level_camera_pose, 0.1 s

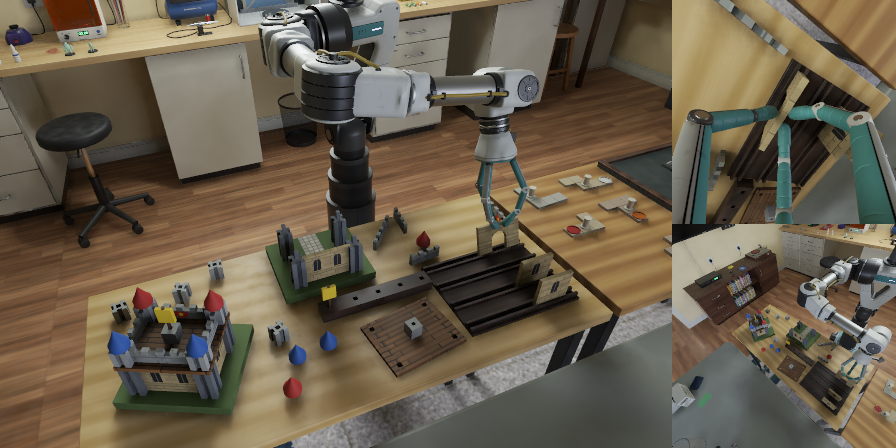R 334 647 822, 12 95 -30, 34 -32 -88, 14, tips 0 -15 198, 11 7 197, -11 7 197. Base. Camera 720, -2 61 79, 100 4 0
R584662456512595470534468412014t500500500i500500500m500500500 B500500500

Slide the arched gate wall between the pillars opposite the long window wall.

R584663455512595470534468412027t500496502i506504502m494503502
